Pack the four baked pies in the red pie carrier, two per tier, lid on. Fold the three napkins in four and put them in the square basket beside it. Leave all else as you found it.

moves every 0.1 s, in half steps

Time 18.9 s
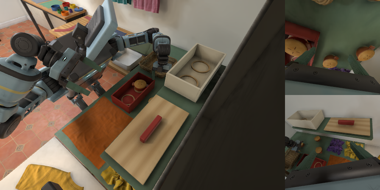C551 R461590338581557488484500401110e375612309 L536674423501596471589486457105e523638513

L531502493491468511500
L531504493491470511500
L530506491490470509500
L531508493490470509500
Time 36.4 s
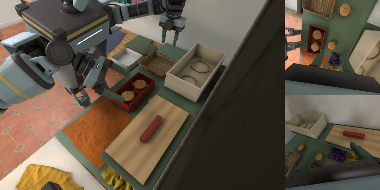C551 R489590333581558495493501400110e381582296 L536596414500600500585500447050e527575484

B512501508
hold
hold
hold
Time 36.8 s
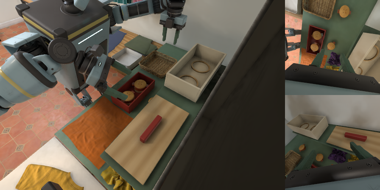C551 R491589334582557496495500400110e386582295 L537595416501600499586499448050e529575485

hold
hold
hold
hold
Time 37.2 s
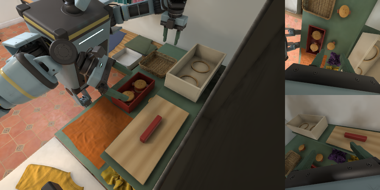C551 R491590334582557496495500400110e386582295 L537595416500600499586499448050e529575485

hold
hold
R493518493501504504500 L509498483500504500500e496486487
R482538489502506511500 L516494467500506500500e493472471
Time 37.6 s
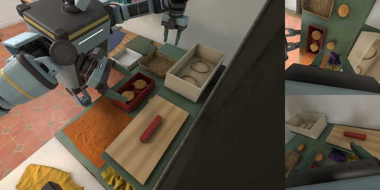C551 R490592333580559495493501400110e385583295 L539595413500600499585500447050e529574484

R471560480505510517500 L524488446500510500500e487460450
R464576476506514522500 L530488432501514501500e480458434
R462580473505516523500 L533490429500512500500e475454428
R460584474506516524500 L534498434e473464429
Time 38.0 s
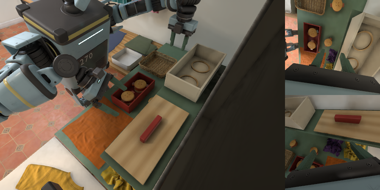C551 R483609328569572490482503402110e381586294 L545593399499600501580501440050e525565471

R461580476506516524500 L535498441499502499500e475480425
R461582476506514524500 L532506446e478498425
R460580474506514524500 L524520459
R459582476506514524500 L515536475
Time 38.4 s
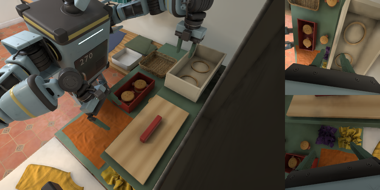C551 R474627322554583487471504404110e377590294 L551596389500600500580500440050e520563456

R460580477506516524500 L506542492
R461580478506516524500 L501544499
R461580476505516523500 L500546500
R461576476505514523500 L500544500
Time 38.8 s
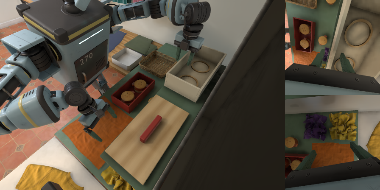C551 R465645317536592486459502409110e374594295 L551606388500600500580500440050e522568457

R468562480505512520500 L500534500
R478544488504508513500 L500526500
R487522495501504507500 L500514500
R496506498
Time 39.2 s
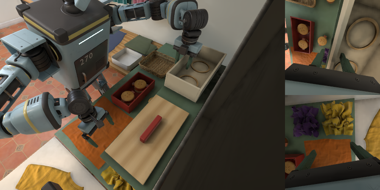C551 R460653315527595486455500411110e374597295 L552610388500600500580500440050e524571459

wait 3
R500500500
hold
R501500499
hold
hold
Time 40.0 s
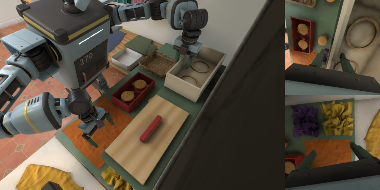C551 R461653315527595486455500411110e374597295 L552610388500600500580500440050e524571459

hold
L500500500500500500460
L500500500500500500460
L500500500500500500460
L500500500500500500472
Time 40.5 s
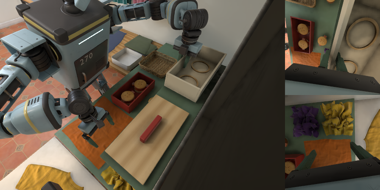C551 R461653315527595486455500411110e374597295 L552610388500600500580500440014e524571459

hold
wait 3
L500494500
L500486500
L499476501
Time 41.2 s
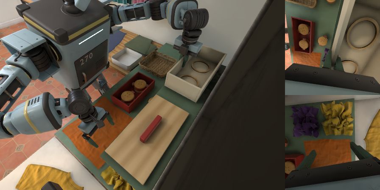C551 R461653315527595486455500411110e374597295 L552610389499600501580501440008e523571458

L497470500
L499470499
L500478500
L500488500
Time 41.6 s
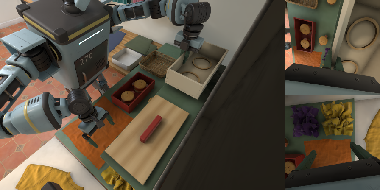C551 R461652315527595486455500411110e374597295 L551605389499600501580501440008e522568457

L500494500499500496500
hold
hold
L485498508
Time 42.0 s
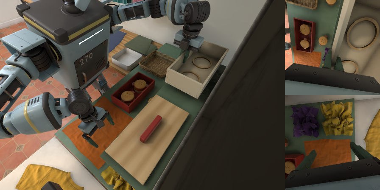C551 R461652315527595486455500411110e374597295 L551604389500600501580500440008e522568458

L468498518
L451496529
L437496538
L429498541
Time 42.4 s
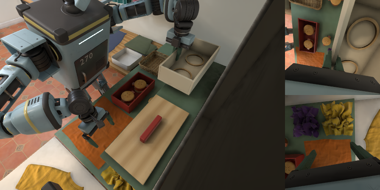C551 R461652315527595486455500411110e374597295 L541604395501600500580500440008e525567468

L429500541497500500500e509494554
L429500541e505492553
L429498541e502492547
L429496541e500490541
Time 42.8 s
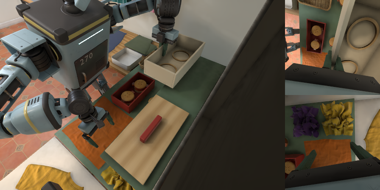C551 R461652315527595486455500411110e374597295 L526605404500600499580499440008e527566480

L429498541e499492534
L427500539e499494534
L429504538e497494530
L432518535e499500523
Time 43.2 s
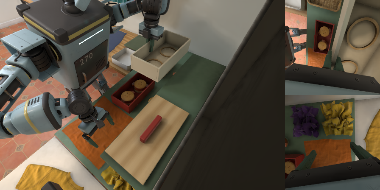C551 R461653315527595486455500411110e374597295 L510606413500600500580500440008e527565487

L436532531e499502517
L445552523
L453562516
L456568514
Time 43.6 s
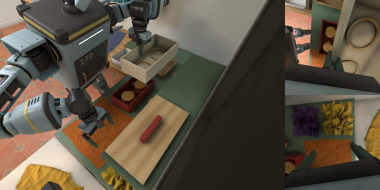C551 R461653315527595486455500411110e374597295 L498616418500600499580500440008e528568490

L457570512499498499500
L457568512
L457568512e506524483
Re500492500 L457570512e505524479
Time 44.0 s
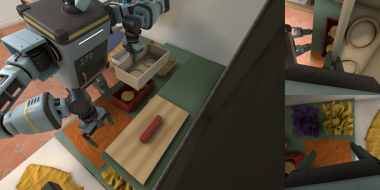C551 R461653315527595486455500411110e374597295 L488632421500600499581500441008e529574487

L457570512e507528478
L457568512e506532471
L458568511e504536466
L466566510499498499500e503538468
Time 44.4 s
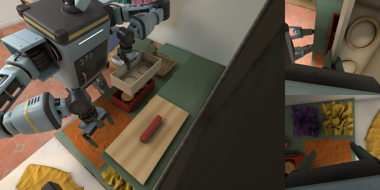C551 R461653315527595486455500411110e374596295 L479648424500600499580500441008e531582481

L473564509e503540473
L481558506e501538480
L491546502e499530487
L497542500e499528490
